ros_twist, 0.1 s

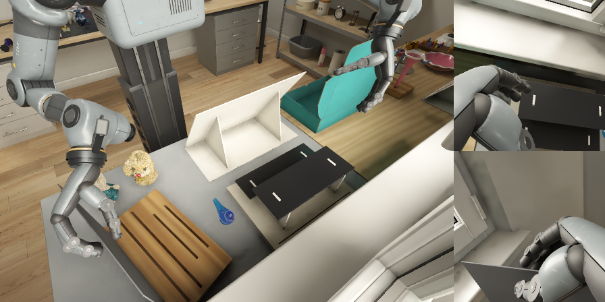R 492 -388 263, 76 10 -64, 12 -99 -1, 18, tips 17 30 124, 25 64 125, 6 64 125, -14 64 121. L 571 259 323, -34 -70 -63, -77 -17 61, 96, tips 17 13 122, 29 -106 123, 6 -107 125, -18 -107 121. Base. Camera 755 -336 665, -51 45 -73, 66 75 0

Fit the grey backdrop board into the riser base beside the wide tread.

right_twist: {linear: {x: 0.001, y: 0.001, z: -0.005}, angular: {x: 0.00, y: 0.00, z: 0.00}}
right_gripper: {position: 0.018}
right_thumb: {thumb_x: 0.000, thumb_y: 0.000, thumb_z: 0.000}
right_index: {index_x: 0.000, index_y: 0.000, index_z: 0.000}
right_middle: {middle_x: 0.000, middle_y: 0.000, middle_z: 0.000}
right_ring: {ring_x: 0.000, ring_y: 0.000, ring_z: 0.000}
left_twist: {linear: {x: 0.000, y: 0.000, z: 0.000}, angular: {x: 0.00, y: 0.00, z: 0.00}}
left_gripper: {position: 0.096}
left_thumb: {thumb_x: 0.000, thumb_y: 0.000, thumb_z: 0.000}
left_index: {index_x: 0.000, index_y: 0.000, index_z: 0.000}
left_middle: {middle_x: 0.000, middle_y: 0.000, middle_z: 0.000}
left_ring: {ring_x: 0.000, ring_y: 0.000, ring_z: 0.000}
cmd_vel: {linear: {x: 0.000, y: 0.000}, angular: {z: 0.00}}
